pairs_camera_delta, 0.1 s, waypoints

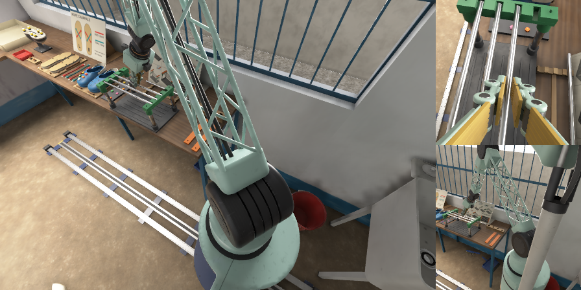R -463 -358 1043, -45 28 85, 51 -69 50, 12. Base. Camera 843, 0 -58 -81

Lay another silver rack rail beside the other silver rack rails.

position x=+0 y=+0 z=+0 rotation rx=-0.1 ry=+0.3 rz=-0.4 grip=+6 | base forward=+0 left=+0 turn_left=+0.0
